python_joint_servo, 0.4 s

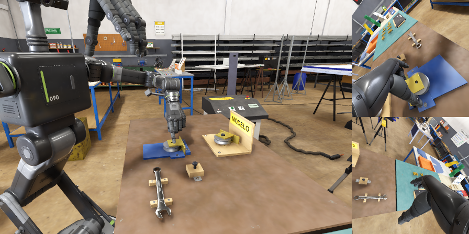R joints 112 43 -68 94 -101 102 -133, 493 -213 404, 0 0 -100, 100 0 0, 96, tips 15 -12 123, 21 106 124, 4 106 125, -13 107 122, -28 104 102. L joints 69 53 -73 106 84 -56 -11, 462 154 70, 0 -1 -100, -51 86 -1, 72, tips 15 12 123, 15 -106 124, 6 -43 75, -10 -40 66, -21 -39 60. Torso joints 327. Base. Camera 728 -525 394, -32 89 -32, 94 34 -1
right.servo_j([1.951, 0.751, -1.179, 1.638, -1.769, 1.772, -2.313])
right.gripper.move(0.096)
right.move_thumb(0.015, -0.012, 0.123)
right.move_index(0.021, 0.106, 0.124)
right.move_middle(0.004, 0.106, 0.125)
right.move_ring(-0.013, 0.107, 0.122)
right.move_little(-0.028, 0.104, 0.102)
left.servo_j([1.213, 0.932, -1.280, 1.856, 1.469, -0.970, -0.186])
left.gripper.move(0.072)
left.move_thumb(0.015, 0.012, 0.123)
left.move_index(0.015, -0.106, 0.124)
left.move_middle(0.006, -0.043, 0.075)
left.move_ring(-0.010, -0.040, 0.066)
left.move_little(-0.021, -0.039, 0.060)
torso.move(0.327)
base.move(0.000, 0.000, 0.000)

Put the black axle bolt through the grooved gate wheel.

left.servo_j([1.229, 0.851, -1.295, 1.830, 1.302, -0.976, 0.077])
left.gripper.move(0.047)
left.move_thumb(0.015, -0.005, 0.122)
left.move_index(0.015, -0.087, 0.120)
left.move_middle(0.006, -0.043, 0.074)
left.move_ring(-0.010, -0.041, 0.066)
